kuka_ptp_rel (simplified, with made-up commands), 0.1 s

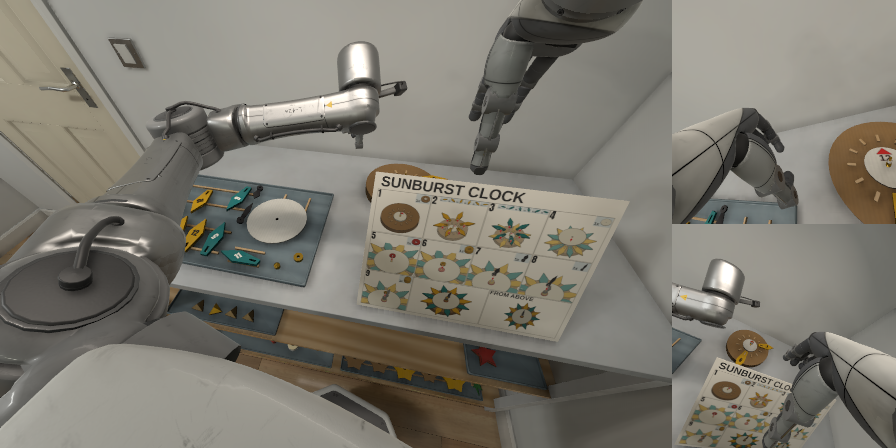R joints 117 48 -65 112 -89 98 -90, 449 2 1248, 0 0 -100, 100 0 0, 104, tips 9 -10 133, 25 112 135, 7 113 135, -11 113 131. L joints 64 55 -53 112 46 -102 100, 698 255 1039, 6 -8 -99, -78 -62 0, 19, tips 16 -26 122, 17 -75 124, 7 -47 80, -11 -43 71. Torso joints 706. Base. Head 26 49. Camera 126 35 1402, 59 29 -76, 44 -90 0

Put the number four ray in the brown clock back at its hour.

R: PTP_REL {A1 -0.06, A2 -0.02, A3 -0.03, A4 0.08, A5 -0.06, A6 -0.04, A7 0.07}
L: PTP_REL {A1 -2.30, A2 3.47, A3 1.44, A4 2.29, A5 0.74, A6 1.16, A7 -0.92}
L: GRIP(18.7)
